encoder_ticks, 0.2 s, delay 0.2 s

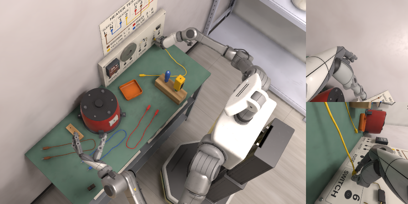R joints 15 43 -9 78 -87 40 53, 702 -363 81, 85 -9 -52, 10 100 -2, 0, tips 17 38 133, 18 60 136, 7 49 68, -12 47 60. L joints -16 59 21 135 40 -18 125, 526 416 447, 57 -81 15, -82 -57 3, 104, tips 9 10 133, 25 -112 135, 7 -113 135, -11 -113 131. Torso joints 774. Base. Camera 135 641 1755, 19 -36 -92, -81 -58 6
2220,2537,1945,2940,1058,2503,2648,0,17,38,133,18,60,136,7,49,68,-12,47,60,1866,2722,2283,3583,2504,1838,3468,104,9,10,133,25,-112,135,7,-113,135,-11,-113,131,774,0,0,2048

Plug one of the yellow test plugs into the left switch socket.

2243,2527,1941,2905,1065,2509,2628,0,20,76,114,27,18,110,7,48,68,-12,47,60,1869,2723,2280,3581,2504,1837,3468,104,9,10,133,25,-112,135,7,-113,135,-11,-113,131,774,0,0,2048
